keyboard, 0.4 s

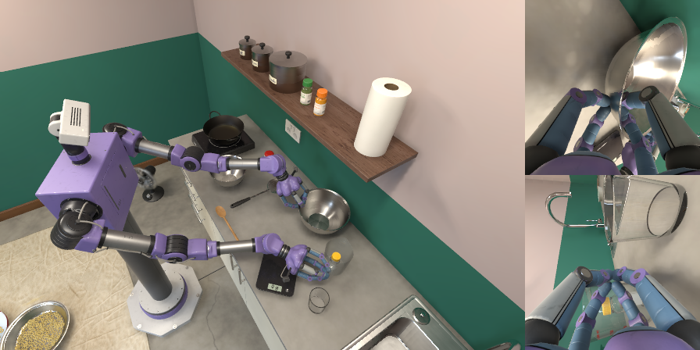R 270 1161 526, 89 21 -42, 17 69 70, 6, tips 0 -10 177, 9 1 178, -5 16 175, -18 3 177. L 196 1145 888, 51 82 -26, 84 -41 37, 11, tips 0 16 173, 15 -3 173, 2 -15 173, -13 3 172. Camera 1248, 0 72 69, 100 0 0

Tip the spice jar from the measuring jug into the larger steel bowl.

R> x6 thumb 0 1 -1 index -1 0 -2 middle 4 1 0 ring -1 -2 0 L> d1 r1 x11
